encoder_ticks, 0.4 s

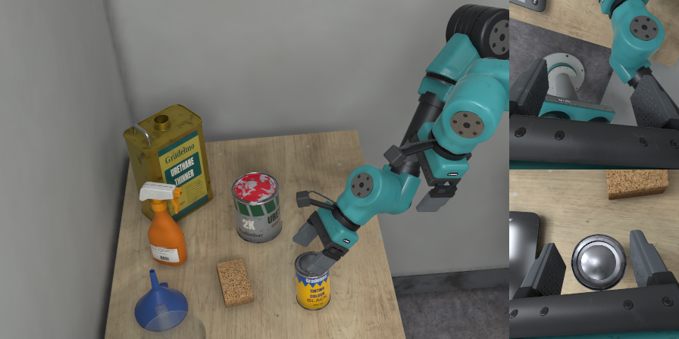R joints -36 50 100 -102 24 -77, 677 210 140, 67 25 -70, 35 -94 0, 73. L joints -18 -3 107 -17 60 -141, 479 271 391, 36 -18 -92, 25 -93 28, 94. Camera 612 1257 1259, 11 -75 -65, -99 -9 -8
1643,2614,3185,885,2319,1172,73,1838,2014,3263,1856,2727,441,94

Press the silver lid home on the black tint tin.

1644,2613,3185,883,2317,1171,31,1838,2014,3263,1856,2727,441,94
